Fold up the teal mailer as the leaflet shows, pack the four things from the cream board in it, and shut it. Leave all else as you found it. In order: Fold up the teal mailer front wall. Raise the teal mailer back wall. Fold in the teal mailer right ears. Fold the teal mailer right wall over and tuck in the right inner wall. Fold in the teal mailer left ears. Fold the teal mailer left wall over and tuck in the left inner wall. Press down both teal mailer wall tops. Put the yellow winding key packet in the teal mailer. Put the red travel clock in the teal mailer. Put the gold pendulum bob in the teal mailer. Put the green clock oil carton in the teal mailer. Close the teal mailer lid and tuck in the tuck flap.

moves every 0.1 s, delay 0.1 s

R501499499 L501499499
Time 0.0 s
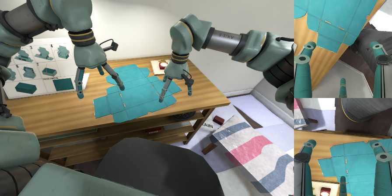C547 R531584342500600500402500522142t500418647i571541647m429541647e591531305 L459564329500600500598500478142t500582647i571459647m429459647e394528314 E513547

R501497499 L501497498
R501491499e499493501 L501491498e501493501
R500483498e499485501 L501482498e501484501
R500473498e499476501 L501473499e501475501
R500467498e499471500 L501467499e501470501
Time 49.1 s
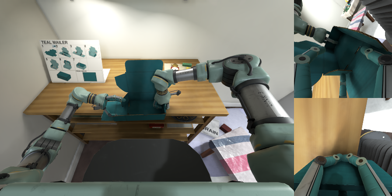C550 R529638348517599501460508409002t500492644i502501643m485508638e579553325 L462627342595531495480548415101t500558646i550471647m449470646e397615276 E500550

L471500470500488500500
L493500468500487500500
L513500477500486500500
L519498499500486500500
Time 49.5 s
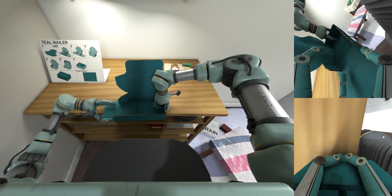C550 R529638348517599501460508409002t500492644i502500643m485508638e580553325 L452627335595531507491548413100t500558646i550471647m450471646e391618261 E500550

L513496521500486500500
L507495534500489500500
L507495536
L514496531500499500500
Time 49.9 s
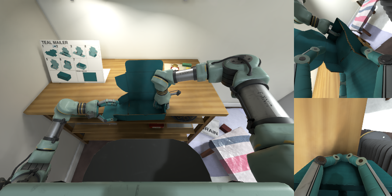C550 R529638348517599501460508409002t500492644i502500643m485508638e579553325 L456627339592531522504548412101t500559646i550471647m450471646e395622258 E500550

L520496526500502500500
L523498516500506500500t500498500
L522500505500510500500
L519502496500513500500t500497500
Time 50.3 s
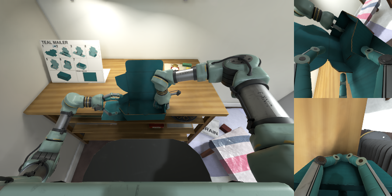C550 R529638348517599501460508409002t500492644i502501643m485508638e580553325 L461626348593531521504548412101t500559646i550471647m450471646e400621267 E500550

L518503491500514500500t500498501e507495519
L525503492500513500500e512499518
L536502494500509500500
L547501497500506500500t500501500
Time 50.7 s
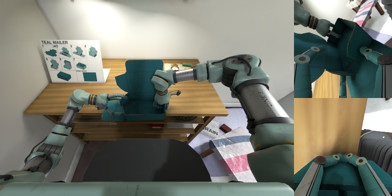C550 R529638348517599501460508409002t500492644i502500643m485508638e580553325 L467627346595531507490548413099t500556647i550471647m450471646e402620273 E500550

L552500499500504500500
L545499499
R500509498499500500500 L528499500t500501500
Lt500502500
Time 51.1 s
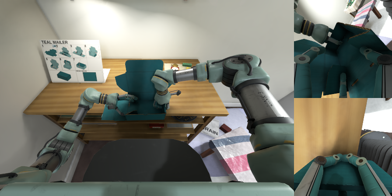C550 R529638348517599501460508409002t500492644i502501643m485508638e580553325 L482627345595531501485548413099t500557647i550471647m450472646e409622278 E500550

hold
L491498500m500498501
L476497500
L461496500
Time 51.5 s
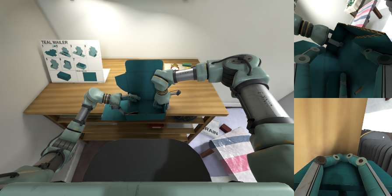C550 R529638348517599501460508409002t500492644i502501643m485508638e579553325 L484627345595531501485548413099t500558647i550471647m450472647e411622278 E500550

L454496500
L452496500t500502499
L452495499t500501499m499499499
L462495499t500499500m499500499e482488498
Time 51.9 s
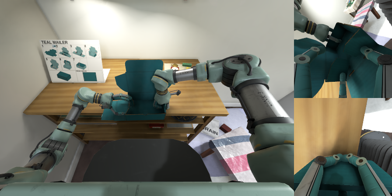C550 R529638348517599501460507409002t500492644i502501643m485508638e579553325 L471626345595531501485548413100t500559647i550471647m450470647e402618276 E500550

L477497500
L491498500m500501500
hold
hold
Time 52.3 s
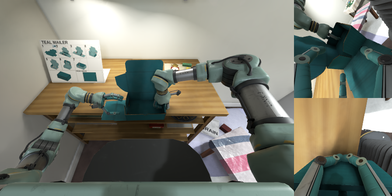C550 R529638348517599501460508409002t500492644i502501643m485508638e580553325 L461625345595531501485548413100t500558647i550471647m450471647e398616275 E500550

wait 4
L501500500
hold
hold
L501499500
hold
hold
L492496490508500499500t500495500i496502500m504502500
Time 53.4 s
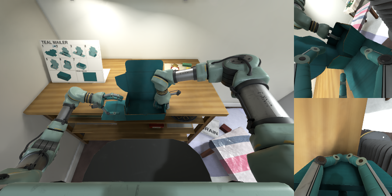C550 R529638348517599501460507409002t500492644i502501643m485508638e579553325 L461625345595531501485548413100t500558647i550471647m450471647e398616275 E500550

L483494480515500498500t500489500i490505500m510506500
L475493471521500498500t500489500i490505500m510506500
L473492468523500498500i491505500m509505500
L473494469524500498500t500496500i496503500m504502500
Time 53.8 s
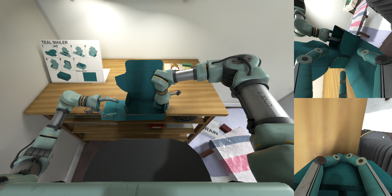C550 R529638348517599501460507409002t500492644i502501643m485508638e579553325 L455624339595529506486562422079t500547647i542476647m459476647e394617268 E500550

L474496470524500498500t500500499i499501500m501501500
L476499473524501499500t500492499i490506498m510506498
L476502476524502500500t500498500i498501500m502501500e491501467
L477504477524503500500t500492499i490506498m510506498
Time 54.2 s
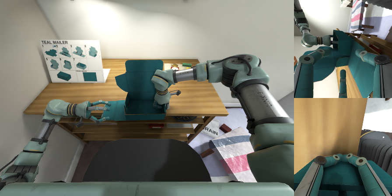C550 R529638348517599501460508409002t500492644i502501643m485508638e580553325 L447623330596525514487581443066t500542646i535480646m465480646e388617254 E500550

L478506478524503500500t500502501i503498501m497498501
L482510481524503500500
L486515484524502501500i505497501
L492520488524502501500t500501500
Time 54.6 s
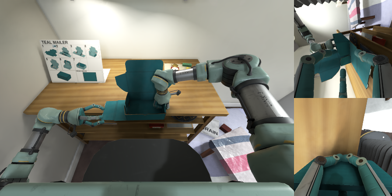C550 R529638348517599501460508409002t500492644i502501643m485508638e580553325 L439625323596521517485593467067t500542647i536479647m465480647e386617244 E500550

L496523494523502501500
L501521510519501501500
L505514524513501501500
L509494526508500501500
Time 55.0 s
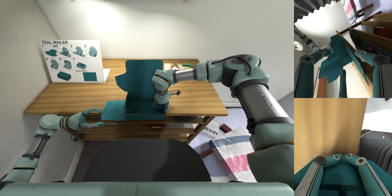C550 R529638348517599501460508409002t500492644i502501643m485508638e580553325 L438632323596517520484598492069t500543647i537479647m463479647e387619240 E500550

L512473520e504501520
L514459513501500501500e502499515
L517454511
L520455514
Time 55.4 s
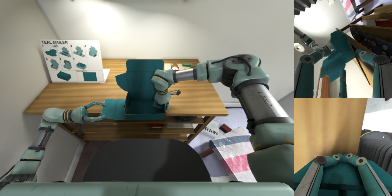C550 R529638348517599501460508409002t500492644i502501643m485508638e580553325 L442625330596517521483598496069t500543647i537479647m463479647e389620247 E500550

L524458517
R500509497 L528463520500502498500
L532467520501503497500
L535472521501505495500
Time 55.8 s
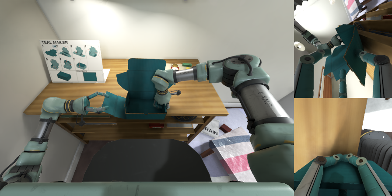C550 R529638348516599501460507409002t500492644i502501643m485508638e580553325 L449611335597517519484599496070t500544647i537479647m463479647e390619254 E500550

L538476520501506495500t500498500
L540482518501507494500
L541488515501507493500e530507532
L539494510501505493500
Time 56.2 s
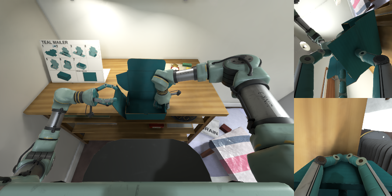C550 R529638348517599501460507409002t500492644i502501643m485508638e580553325 L461604341599511513489599498069t500543647i537479647m463479647e396619266 E500550

L533500506501503493500
L516509502501502493500
L499519501500502495500
L492527500500504500500t500501500
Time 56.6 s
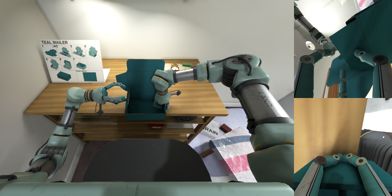C550 R529638348517599501460508409002t500492644i502501643m485508638e580553325 L470604344600503508497600500068t500540646i537479647m463479647e405622272 E500550

L493528500500505504500
L497521500500504505500t500504500
Lt500506501
Lt500506501
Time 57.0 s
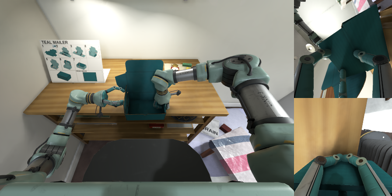C550 R529638348517599501460508409002t500492644i502501643m485508638e580553325 L468612344600506504494600500068t500541646i537479647m463479647e403621272 E500550

Lt500503501
Lt500501500
hold
L502499500500500504500t500499500
L505499500500500512500
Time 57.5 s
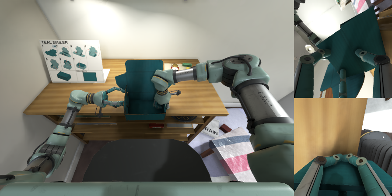C550 R529638348517599501460508409002t500492644i502501643m485508638e580553325 L468613344600507503493600500070t500544647i537478647m463479647e403621272 E500550

L508498500500500518500t500499500i501500499
L510498500499500522500m499500500
L510499500499500523500e491482517
L510499500499500524500e492481520
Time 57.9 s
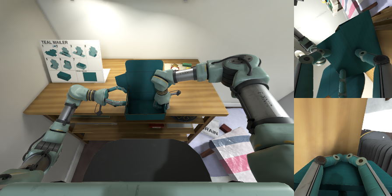C550 R529638348517599501460508409002t500492644i502501643m485508638e580553325 L470613344597526503474597499070t500543647i537478646m463478647e400618275 E500550

L510500500499500524500i500500501
L511501500499500524500
L510502500499501524500m499502500
L510502501499501524500
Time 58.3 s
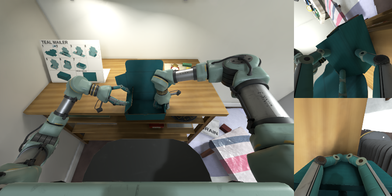C550 R529638348517599501460508409002t500492644i502501643m485508638e580553325 L473614344586551503449586498071t500543647i538478647m463477647e397611281 E500550

L510503500499501524500
L510503500499500524500m500502500
L509504500500500524500
L509504500500500524500m500503500
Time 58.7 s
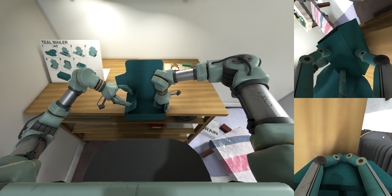C550 R529638348517599501460508409002t500492644i502501643m485508638e580553325 L475616344569572502428569498071t500543647i538478647m462478647e396603290 E500550

L509505500500500524500
L509505500499500524500
L508506500499500524500i499501499
L507507500499500524500
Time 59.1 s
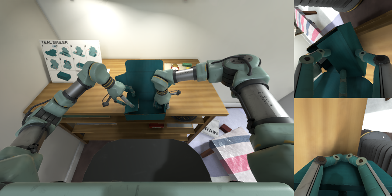C550 R529638348517599501460508409002t500492644i502501643m485508638e579553325 L477618344547588501412547498071t500543647i538478647m462479646e400594300 E500550

L507508500499500523500
L507510500499500523500
L506512500499500523500m501500500e526472526
L504513500500500523500i501500501e525470524
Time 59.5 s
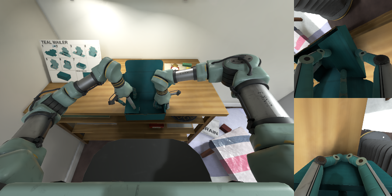C550 R529638348517599501460508409002t500492644i502501643m485508638e579553325 L479621344522598500403522497069t500543647i537479646m462480646e406585309 E500550

L500515500500500519500e520473519
L496518499500500513500m500499501e510484510
L494517499499500507500
L495512499m500499501
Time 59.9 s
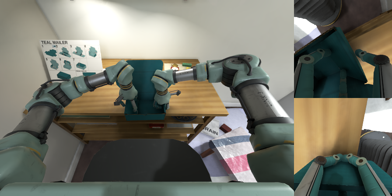C550 R528638348517599501460508409002t500492644i502501643m485508638e579553325 L478627344502600500400502497070t500543647i537479647m463479647e413576316 E500550

hold
hold
hold
hold
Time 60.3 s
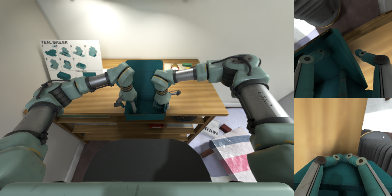C550 R528638348517599501460508409002t500492644i502501643m485508638e579553325 L477629344501600499400501497071t500543647i537478647m463478647e413576316 E500550

L499502501500500501500t500495500i495503500m505503500
L498503502500500503500
L497504502500500504500t500495500
L496504502500500504500t500495500i495503500m505504500
L496504502500500504500t500495500i495503500m505504500
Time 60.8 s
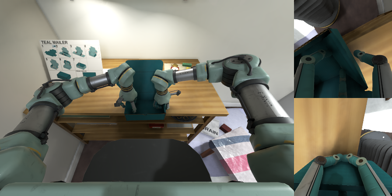C550 R528638348517599501460508409002t500492644i502501643m485508638e579553325 L477630344498600499400498497063t500539647i534479647m466479647e414576316 E500550

L496504502500500504500t500495500i495504500m505504500e504495503
L496504502500500504500t500495500i495504499m505504499e505493504
L496504503500500504500t500495500i495504499m505504499e502492503
L496505503500500504500t500495500i495504499m505504499e504494503
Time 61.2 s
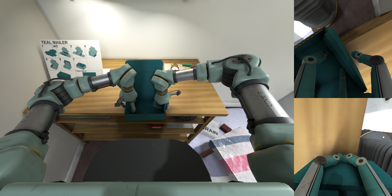C550 R528638348517599501460508409002t500492644i502501643m485508638e579553325 L475631345494600499400494497053t500532647i530482647m470482647e415574317 E500550

L496504503500500503500t500495500m505504500e504495503
L497503501t500495500i496503500m504504500e503498502
Lt500495500m504504500
L496501500500500501500t500495500i496504500m504505500
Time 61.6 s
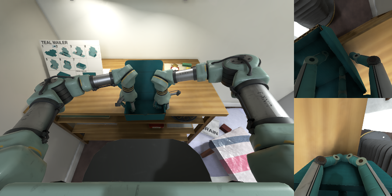C550 R528638348517599501460508409002t500492644i502501643m485508638e579553325 L474632346491600499400491497043t500526647i527483647m475483647e415572318 E500550

Lt500495500i496505500m504506500
L496501500t500499500i495505499m505506499
L496502499t500501500i495506499m506507499
Li494507499
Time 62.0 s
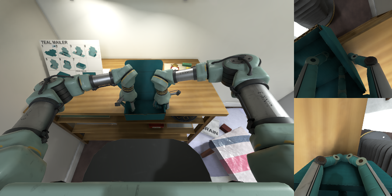C550 R528638348517599501460508409002t500492644i502501643m484508638e579553325 L474632346490600500401490497040t500522647i526482648m476482648e415572318 E500550

Lm506508499
Li494507499m507508499
Li494507498m507508498
Li493507499m508509498
Li493507498
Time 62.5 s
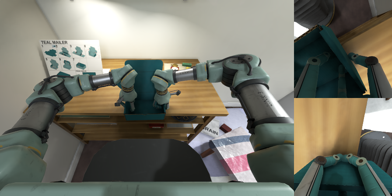C550 R528638348517599501460508409002t500492644i502501643m484508638e579553325 L474632346491600500400491497037t500524647i523483649m479483649e415572318 E500550

Li493508498m508509497
Li493508498m509510497
L497502500i493508498
Li493508498
Li493509498m508510497
L496501499i492509498m508510497
hold
Li492509497m509510497
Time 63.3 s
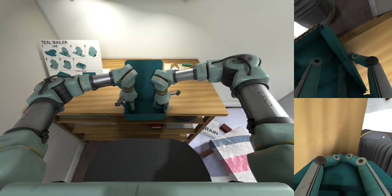C550 R528638348517599501460508409002t500492644i502501643m484508638e579553325 L474632346491600500400491497032t500524647i519484649m482485649e415572318 E500550

Li491510497
L496502500
L497502499i491510497m509511497
Li491510497m509511497
Li491510497m509511497
Lt500498499i491510497m510511496
Li491511497m510512496
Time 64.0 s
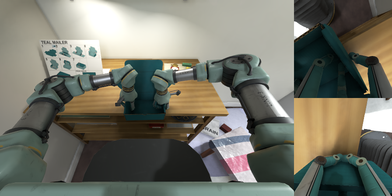C550 R528638348517599501460507409002t500492644i501501643m484508638e579553325 L474632346491600500400491497027t500525648i514486650m486486650e415572318 E500550

Li491511497m511512496
Li490511496
Lt500487495i482516488m519517487
L496502500t500476489i469524475m531524474
Lt500468482i464528463m537529461
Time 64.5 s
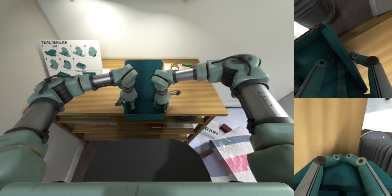C550 R528638348517599501460507409002t500492644i501501643m484508638e579553325 L475632346491600500400491497022t500525647i510487650m491487650e415572318 E500550

Li468526467m533526466
Li469519470m531520469
Lt500476486
hold
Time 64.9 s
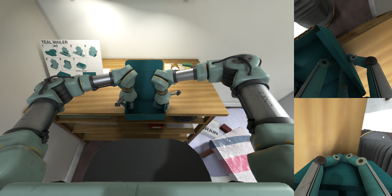C550 R529638347517599501460508409002t500492644i502501643m484508638e580553325 L474633346490600499401490497003t500518644i505498645m496498645e416572318 E500550

hold
R501503498
R505497497 L504499499
R519496494499501500500 L518499498500501500500
R534497491500503500500 L535499497500503500500
R547498488500504500500m515493493 L548498495500504501500
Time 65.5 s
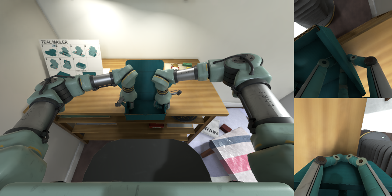C550 R530637346517599500460507408003t500492644i501502643m483509640e581552324 L475633346490600499401490497003t500518644i505498645m496498645e417572318 E500550

R552498487500505500500t500517489i478486481m509496497 L553498494500504501500
R552498487500505500500t500513492i482488485m504498499 L553498494500504501500e550495512
R551498487500504500500t500514491i480487484m505498499 L552499495500504500500e549493510
R550498488500504500500t500517489i477486480m509495496 L551500496501504500500e549496507
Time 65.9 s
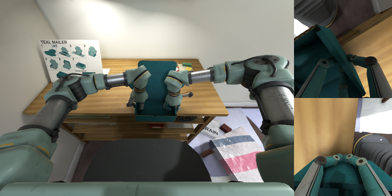C551 R546637343517599499456507411004t500492644i502502644m483509640e595551318 L491632344490599499401490502003t500518644i505498645m496498645e430572322 E500550

R550499488500504499500t500520487i475484476m513493494 L551500496501504500500
R550499488500504499500t500522484i472482472m516491491 L551499495501504500500
R542498489500504499500 L544499495500504500500
R526498492 L528499497
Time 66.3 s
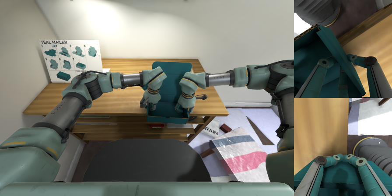C551 R563637339517599499452507413003t500493644i501502644m483509640e609549310 L508633343490599500401490506003t500518644i505498645m496498645e446571324 E500550

R511498496m515492492 L512499498
R501498499500500500500
hold
hold
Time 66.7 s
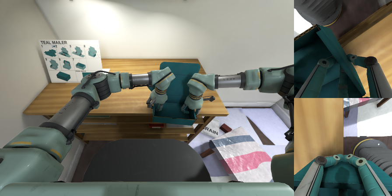C550 R570637338517598498450507414003t500493644i501502644m483509640e614549306 L515633343490599500401490509003t500518644i505498645m496498645e453571324 E500550

hold
R502498499 L502498498
R505498498501501500500t500517489i477485479m509495496 L507498498
R519498495501502500500 L520498497500501500500
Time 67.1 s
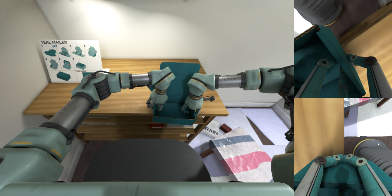C551 R570637338517599498450507414003t500493644i501502644m483509640e614549306 L515633343490600500401490509003t500518644i505498645m496498645e453571324 E500550

R533498491501503500500t500514491i480487483m505497498 L535498496500503500500
R545498489500504500500t500517489i478485479m509495496 L546498495500504500500
R547499489500504500500t500519487i475484476m513493494 L549498495501504500500
R534499492t500522485i473482472m516491492 L535498496501503500500
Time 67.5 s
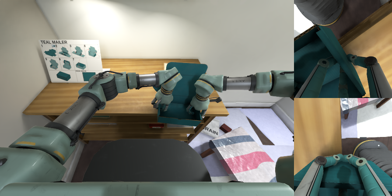C551 R579637336517599499448508415004t500493644i501503644m483510641e622549300 L525633342490600500401490511003t500518644i505498645m496498645e463570323 E500550

R517498495 L518499497
hold
L499499499
Rt500521485i473483473m514492492
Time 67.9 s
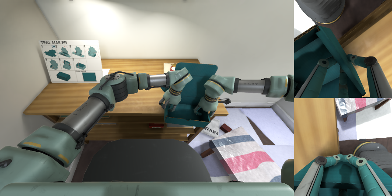C550 R587637334516599498446507416003t500493644i501502644m483509640e626549294 L533633342490600501401490513003t500518644i505498645m496498645e470570321 E500550

Rt500518488i476484477m511494495
Rt500514491i481487483m505497498 L500498498
Rt500516490i478486481m508496497
Rt500519487i475484476m512494494
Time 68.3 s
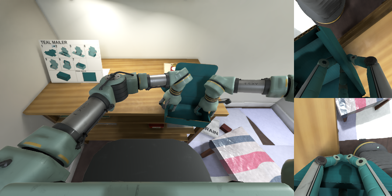C550 R588637334517599498446508416004t500493644i501503644m483509641e626549294 L533633342490600501401490514003t500518644i505498645m496498645e471570321 E500550

Rt500521485i473482473m516491492 L499499499
Rt500522485i473482472m516491491
hold
Rt500519487i475484476m512493494
Rt500521485i473482472m515491492
hold
hold
R498498499
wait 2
B500499502
B500496508
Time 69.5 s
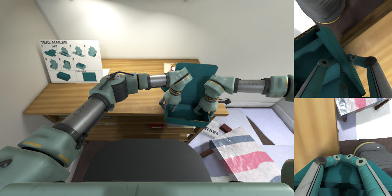C550 R588637334517599498446508416003t500493644i501503644m483509640e626549294 L533633342490600501401490514003t500518644i505498645m496498645e471570321 E500550

B501491518
B502485529
B503480539
B504475548
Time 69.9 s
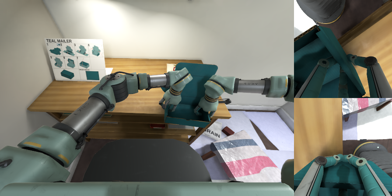C550 R588637334517599498446508416003t500493644i501503644m483509641e627549294 L534633342491600501401490514003t500518644i505498645m496498645e472570321 E500550

B504471557
B505467564
B506465570
B507462575
